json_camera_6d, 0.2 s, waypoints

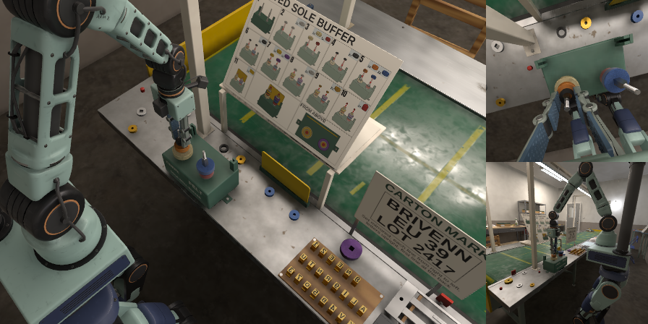R -171 -71 1128, 0 57 82, 71 58 -40, 27. Base. Camera 1060, 0 -57 -82
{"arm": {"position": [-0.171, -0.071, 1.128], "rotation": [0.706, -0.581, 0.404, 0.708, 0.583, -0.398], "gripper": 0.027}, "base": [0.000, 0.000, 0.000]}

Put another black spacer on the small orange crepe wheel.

{"arm": {"position": [-0.171, -0.066, 1.135], "rotation": [0.706, -0.583, 0.402, 0.708, 0.584, -0.397], "gripper": 0.017}, "base": [0.000, 0.000, 0.000]}
